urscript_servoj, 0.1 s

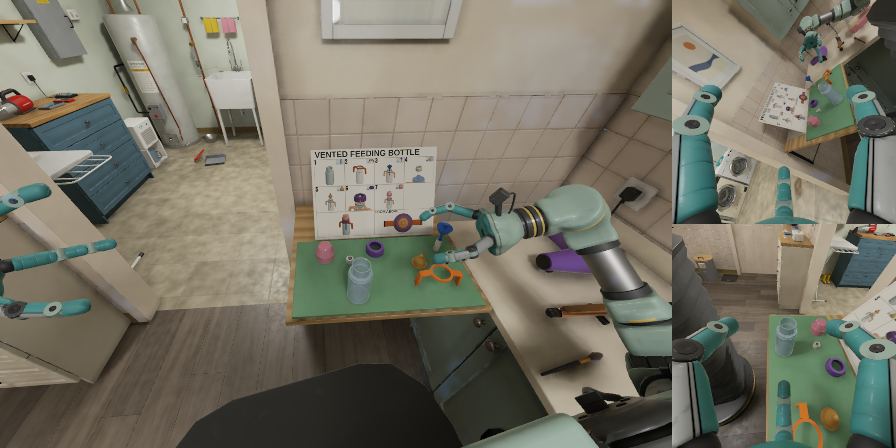R joints 3 58 22 114 -89 97 -143, 385 -306 237, 27 87 -40, 82 -43 -38, 107, tips 0 -64 147, 52 30 147, -52 30 147. L joints 49 88 -47 113 -23 61 147, 402 263 357, 23 -97 -7, -91 -19 -37, 142, tips 0 82 147, 71 -41 147, -71 -41 147. Torso joints 405. Base. Camera 105 -21 593, 73 -19 -66, -25 -97 0
servoj([0.0491, 1.0148, 0.3788, 1.9912, -1.5543, 1.7011, -2.4967]) # right
rq_move(63) # right
set_thumb([0.000, -0.064, 0.147]) # right
set_index([0.052, 0.030, 0.147]) # right
set_middle([-0.052, 0.030, 0.147]) # right
servoj([0.8497, 1.5389, -0.8275, 1.9773, -0.4075, 1.0633, 2.5682]) # left
rq_move(0) # left
set_thumb([0.000, 0.082, 0.147]) # left
set_index([0.071, -0.041, 0.147]) # left
set_middle([-0.071, -0.041, 0.147]) # left
set_torso([0.405])
set_base([0.000, 0.000, 0.0000])

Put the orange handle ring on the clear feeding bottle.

servoj([0.0113, 1.0909, 0.3544, 2.0361, -1.7060, 1.6383, -2.3675]) # right
rq_move(95) # right
set_thumb([0.000, -0.057, 0.147]) # right
set_index([0.042, 0.025, 0.147]) # right
set_middle([-0.042, 0.025, 0.147]) # right
set_base([0.000, 0.000, 0.0004])
